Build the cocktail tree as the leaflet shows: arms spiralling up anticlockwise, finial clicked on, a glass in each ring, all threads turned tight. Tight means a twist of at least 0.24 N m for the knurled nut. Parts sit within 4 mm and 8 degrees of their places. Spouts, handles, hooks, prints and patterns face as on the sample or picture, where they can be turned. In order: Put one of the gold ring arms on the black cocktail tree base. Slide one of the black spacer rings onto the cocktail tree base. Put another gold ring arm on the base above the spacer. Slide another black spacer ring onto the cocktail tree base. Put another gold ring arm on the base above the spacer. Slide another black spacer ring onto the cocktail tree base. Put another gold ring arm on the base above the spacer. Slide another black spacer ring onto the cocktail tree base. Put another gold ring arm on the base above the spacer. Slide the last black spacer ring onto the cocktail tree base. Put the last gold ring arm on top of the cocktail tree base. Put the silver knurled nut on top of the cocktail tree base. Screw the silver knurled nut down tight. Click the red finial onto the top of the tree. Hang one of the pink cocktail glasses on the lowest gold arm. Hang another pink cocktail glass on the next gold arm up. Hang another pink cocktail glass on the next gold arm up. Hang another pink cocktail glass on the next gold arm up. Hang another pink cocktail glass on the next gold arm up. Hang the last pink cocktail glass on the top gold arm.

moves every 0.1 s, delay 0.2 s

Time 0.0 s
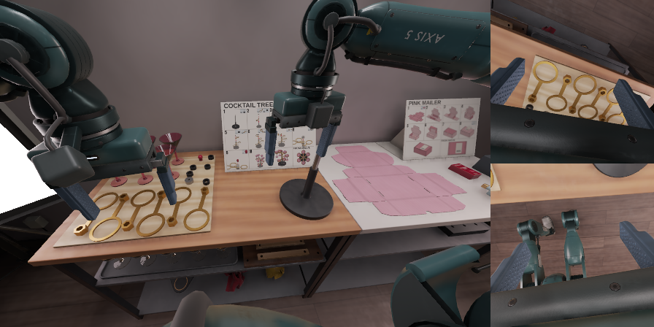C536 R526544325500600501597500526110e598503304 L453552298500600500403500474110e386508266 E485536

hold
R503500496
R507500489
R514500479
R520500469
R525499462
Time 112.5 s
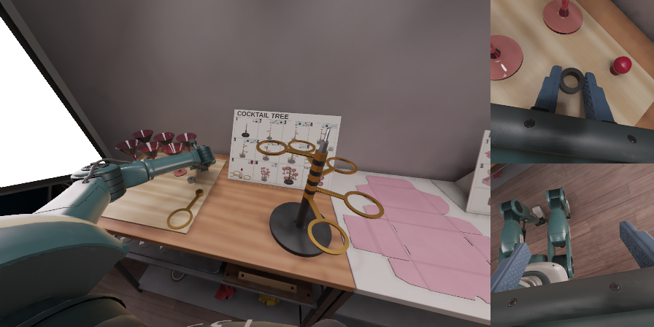C534 R576545246500600501591500457110e625515195 L443609419468567567590500543027e412557325 E525534

L527457480500518500500
L529460477500519501500
L531460475500519500500e487484493
L532460474500519500500e489484494
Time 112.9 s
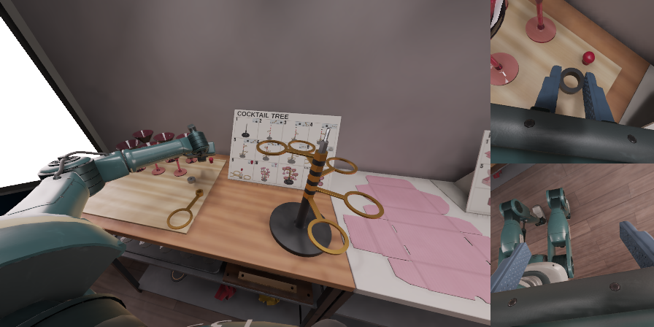C534 R576545246500600501591500457110e625515195 L455588410489567573599500514027e404550321 E525534

L532461474500519500500e491486495
L533462473500519500500
L533463472500519500500
L534465471500518500500
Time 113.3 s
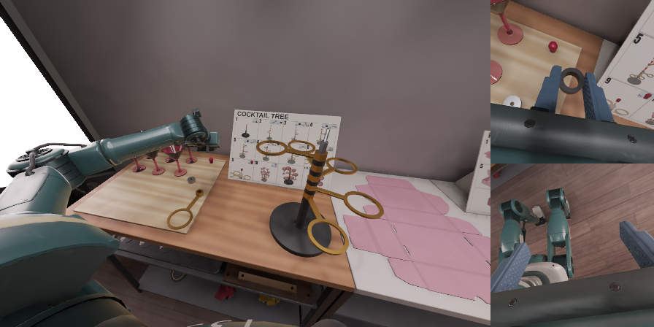C534 R576545246500600501591500457110e625515195 L467573400508567574599500489027e400544319 E525534

L534466470500518500500
L535468468500519499500
L536469467499519499500
L536471466500518500500
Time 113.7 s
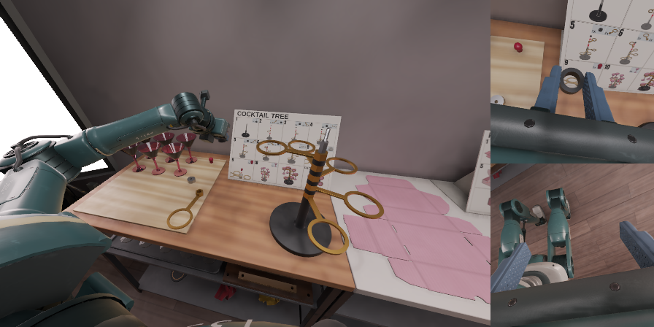C534 R576545246500600501591500457110e625515195 L482557386529567569592500461027e401541320 E525534

L536473465500518500500
Re500500501 L537474463500519500500e515489511
L537476463500518500500
L537478462500518500500
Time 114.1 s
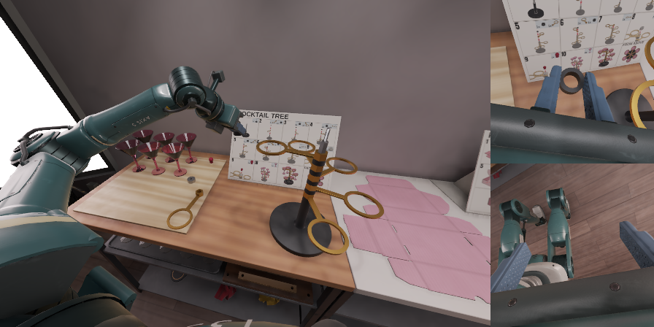C534 R576545246500600501591500457110e626515195 L498544371547567558577500437027e407537324 E525534

L538479461500518500500
L538479461500518500500
L537480461499518500500
L535479462499518499500
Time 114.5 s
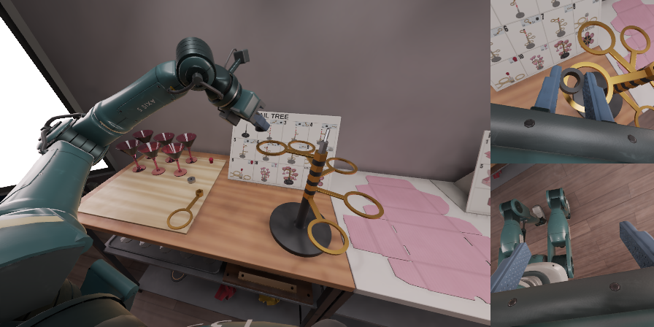C534 R576545246500600501591500457110e626515195 L515535354561567543557501418027e418533330 E525534

L532480464500517499500
L525484472500513500500e523489506
L516489482500509500500e516491503
L508494491e508494501
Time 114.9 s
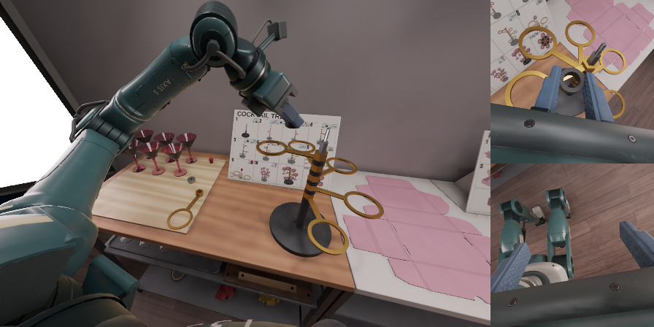C534 R576545246500600501591500457110e626515195 L530526338570567525534500406027e430528334 E525534

hold
hold
hold
L507501503
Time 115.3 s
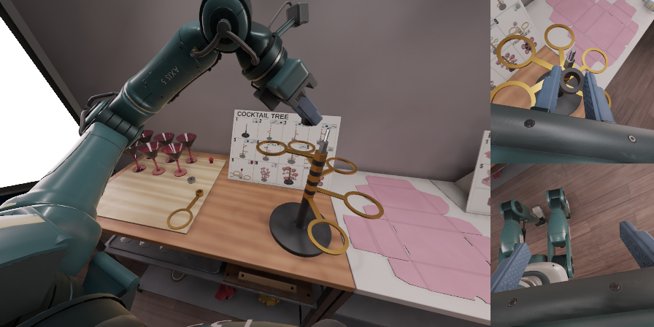C534 R576545246500600501591500457110e626515195 L533523334571567521529500404027e432527335 E525534

L516502505
L526503508
L531505509500501501500
L523512507
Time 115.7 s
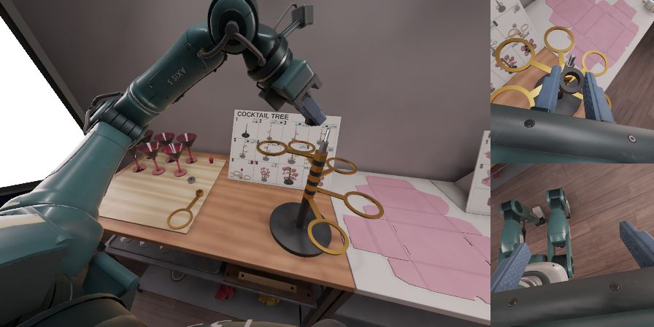C534 R576545246500600501591500457110e626515195 L538524336571567521529500404027e438527336 E525534

L512520504
L503522502
L500520501
L500516500
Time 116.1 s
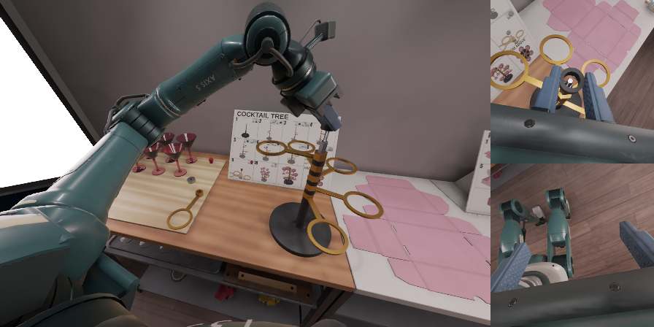C534 R576545246500600501591500457110e626515195 L546531338571568521528500404027e442530337 E525534

L500514499
L500514500
L500516500
L500515500
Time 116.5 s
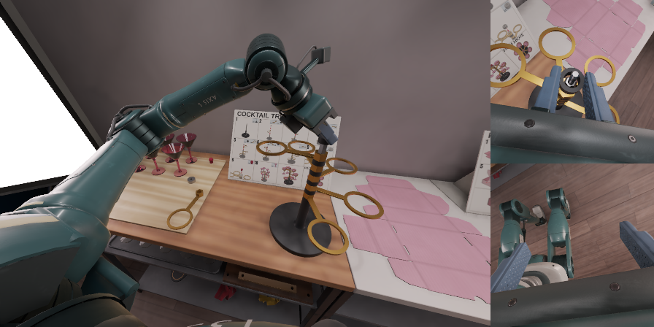C534 R576545246500600501591500457110e626515195 L546539338571568521528500404027e441534337 E525534

L500511500
L500506500
hold
hold
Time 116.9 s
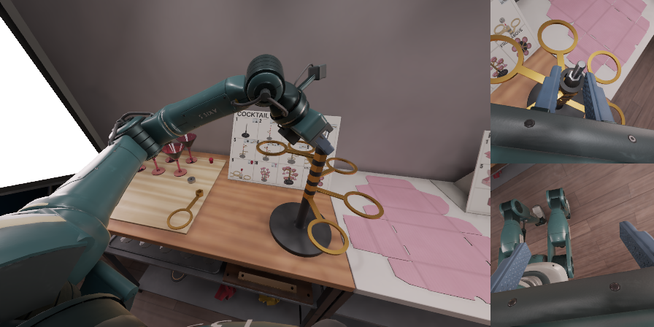C534 R576545246500600501591500457110e626515195 L546543338571567521528500404027e439537337 E525534

L499502500500500500510
L499501500
L500501500
L500499500
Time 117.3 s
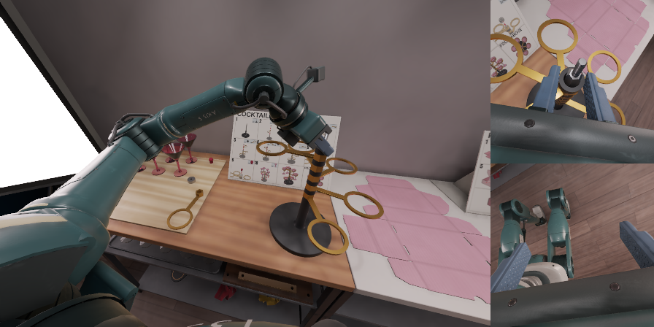C534 R576545246500600501591500457110e626515195 L546544338571567521528500404037e439537337 E525534

L494494498
L486487496
L476484496500499500500
L468486499500498501500
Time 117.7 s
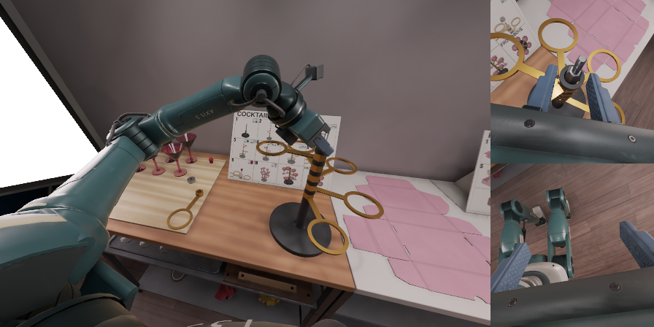C534 R576545246500600501591500457110e626515195 L542540337571567521528500404037e437536336 E525534

L458495505500497501500
L451505509500496501500
L447511512500496501500
L448514514500496501500
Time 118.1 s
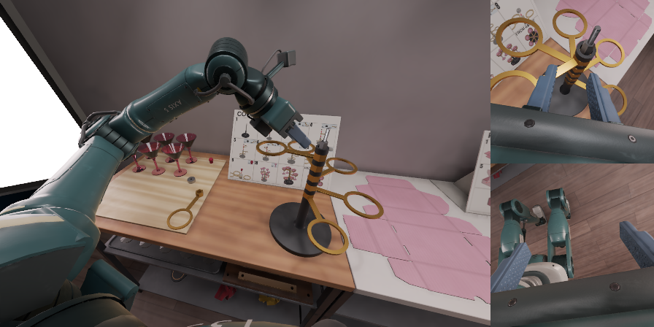C534 R576545246500600501591500457110e626515195 L525539339569568524533500405037e421536332 E525534

L450518516499496501500
L454522517499496500500
L456526519500495500500
L458530520500495501500
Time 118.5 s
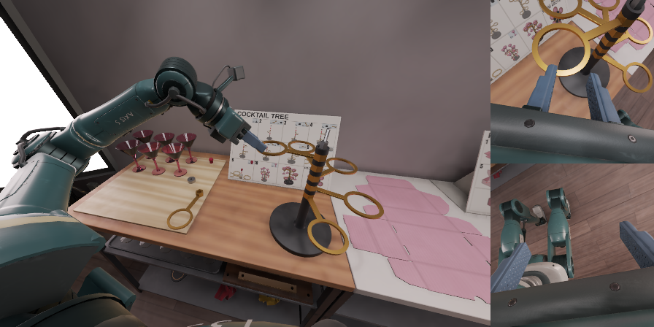C534 R576545246500600501591500457110e626515195 L501548347567568529539500408037e399540319 E525534

L460533520500495501500
L462535521500494500500
L464536521500494500500
L465537521500494500500
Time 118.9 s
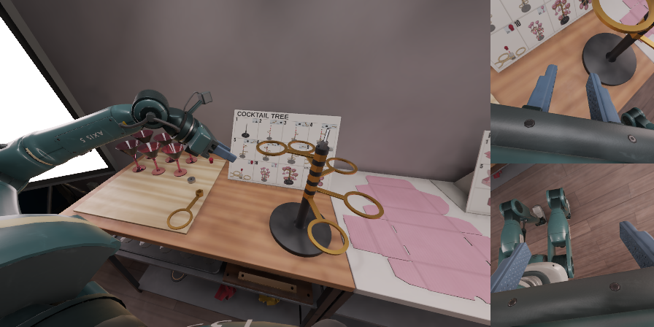C534 R576545246500600501591500457110e626515195 L485561355565569533546500411037e385539302 E525534

L467538521500494500500
L466539520500494500500
L466540519500493500500
L466540518501493500500
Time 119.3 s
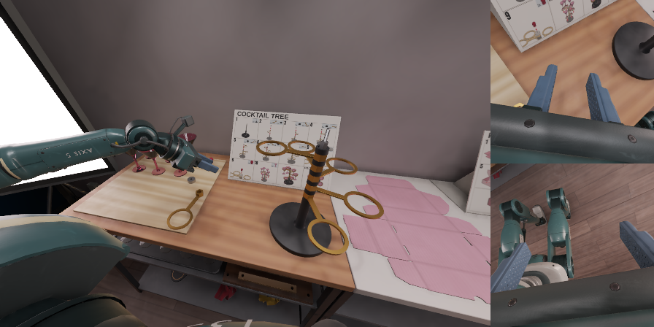C534 R576545246500600501591500457110e626515195 L470578364562568539554500416037e380535293 E525534

L467539516501493499500e496501494
L468537513500494499500
L475528510501495500500
L483520505501496500500
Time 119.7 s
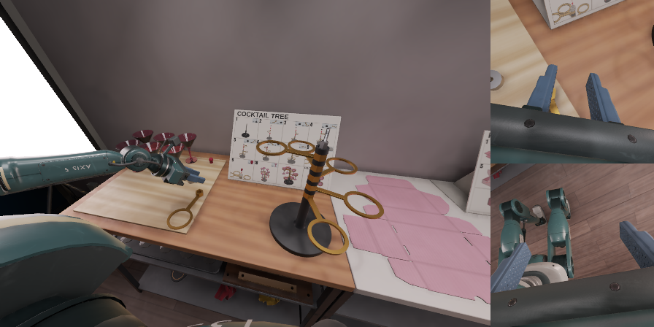C534 R576545246500600501591500457110e626515195 L455594371558567545562500421037e378535290 E525534

L492509502
L498503501
hold
hold
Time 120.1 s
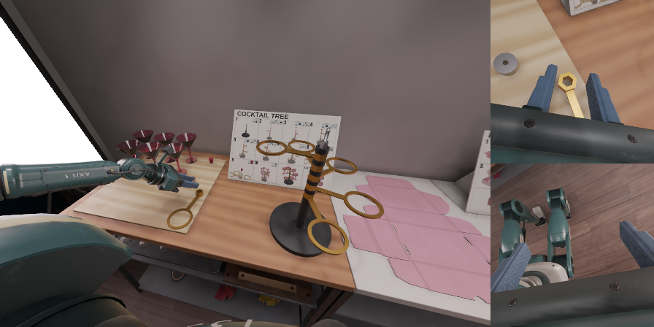C534 R576545246500600501591500457110e626515195 L451600372557567548564500424037e378535290 E525534

hold
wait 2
L501499499
hold
hold
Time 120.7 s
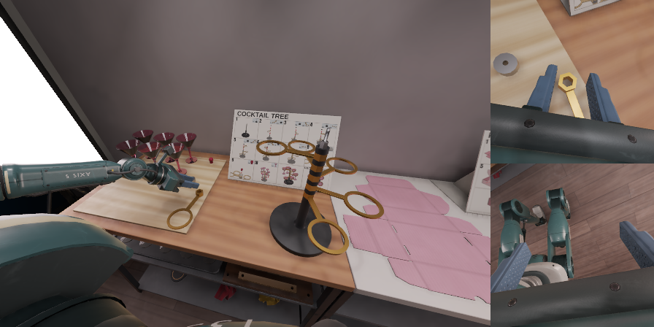C534 R576545246500600501591500457110e626515195 L451600372557567548564500423037e378535290 E525534

hold
L501506501
L502513502
L504519504
L505522504
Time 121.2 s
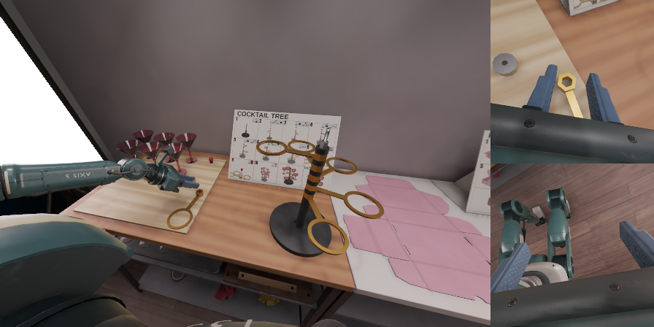C534 R576545246500600501591500457110e626515195 L451602372557567548564500423037e379536291 E525534

L504520503
L503516503
L502513502
L502511502500500500463
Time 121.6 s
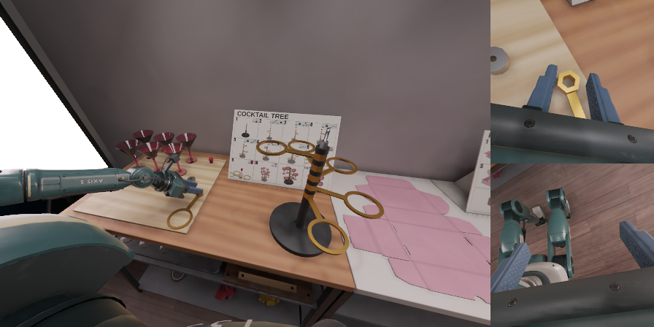C534 R576545246500600501591500457110e626515195 L453610374557567548564500423037e381539296 E525534

L500506501
hold
hold
hold
